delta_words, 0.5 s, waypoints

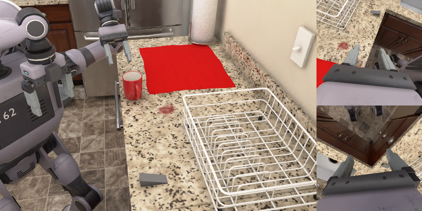R -280 433 620, 0 100 0, 58 0 81, 94. L -138 464 913, 27 71 -65, -93 2 -37, 56. Camera 678, 0 59 81, 100 0 0

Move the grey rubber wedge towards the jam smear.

R right 0 L right 43 up 17 near 89 tipaway 5 ccw 32 tipleft 6
